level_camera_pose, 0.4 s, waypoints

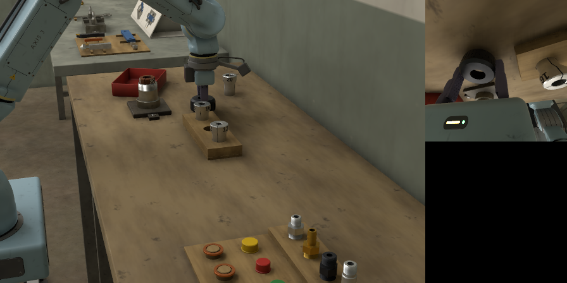R -23 460 1352, 0 100 -1, 13 -1 -99, 57. Camera 489, 0 38 93, 100 1 0
R494615588500600499513499401057

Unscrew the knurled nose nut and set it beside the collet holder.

R494617588500600500513500401048
